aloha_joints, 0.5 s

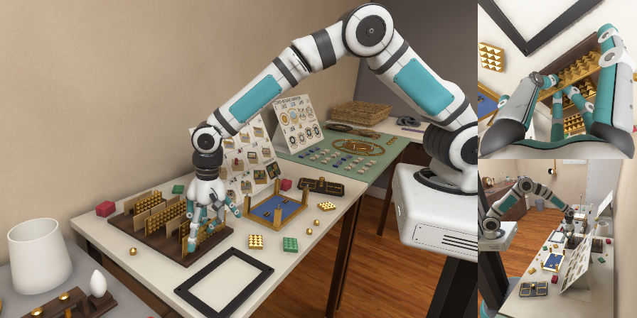R joints -21 44 89 0 47 33, 617 218 61, 0 0 -100, 98 -21 0, 5, tips 0 -10 146, 91 -29 144, 6 9 146, -6 9 146, -100 -33 140. Torso joints 665. Base. Camera 290 831 518, 35 -87 -35, -92 -38 5
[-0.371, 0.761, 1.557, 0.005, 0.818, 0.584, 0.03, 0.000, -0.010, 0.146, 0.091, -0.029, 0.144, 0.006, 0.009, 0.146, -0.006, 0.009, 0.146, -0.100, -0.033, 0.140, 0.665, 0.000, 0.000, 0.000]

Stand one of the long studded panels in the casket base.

[-0.358, 0.644, 1.607, 0.006, 0.886, 0.571, 0.00, 0.000, 0.008, 0.134, 0.090, -0.029, 0.145, -0.003, -0.004, 0.136, 0.002, -0.004, 0.136, -0.100, -0.032, 0.141, 0.665, 0.000, 0.000, 0.000]
